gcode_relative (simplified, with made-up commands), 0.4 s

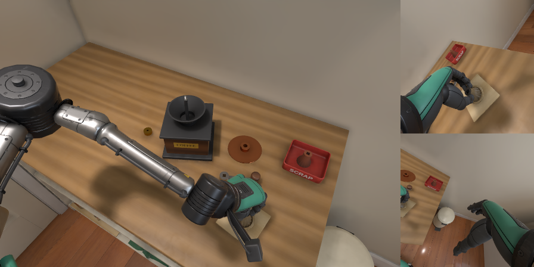R 441 -170 1131, 0 0 -100, 100 0 0, 96, tips 15 -12 123, 21 106 124, 4 106 125, -13 107 122, -28 104 102. L 484 89 870, 1 1 -100, -98 18 -1, 15, tips 15 -31 124, 24 -61 125, 6 -61 125, -10 -40 64, -21 -39 58. Base. Camera 270 3 1429, 43 46 -78, 70 -71 -3

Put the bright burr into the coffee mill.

T2 G91 G1 X0.2 Y2.0 Z12.0 A0.0 B0.0 C0.3 S0.0
T2 M100 (thumb) 0.2 -2.5 -0.7
T2 M100 (index) -0.5 3.9 -1.4
T2 M100 (middle) 0.3 1.9 -0.9
T2 M100 (ring) 0.1 0.1 -3.1
T2 M100 (little) 0.1 -0.9 -2.6
